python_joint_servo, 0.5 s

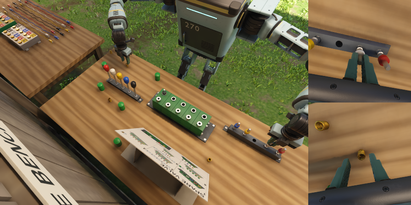R joints 96 75 -101 116 78 -72 44, 380 -387 53, -1 0 -100, 1 100 0, 40. L joints 100 79 -95 80 91 -78 0, 433 596 106, 0 0 -100, 2 100 0, 10. Torso joints 473. Base. Camera 953 307 904, -41 -33 -85, -58 81 -3
right.servo_j([1.681, 1.303, -1.767, 2.018, 1.359, -1.253, 0.767])
right.gripper.move(0.040)
left.servo_j([1.752, 1.372, -1.657, 1.390, 1.588, -1.357, -0.005])
left.gripper.move(0.010)
torso.move(0.473)
base.move(0.000, 0.000, 0.000)

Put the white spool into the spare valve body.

left.servo_j([1.827, 1.391, -1.586, 1.423, 1.574, -1.502, 0.010])
left.gripper.move(0.000)
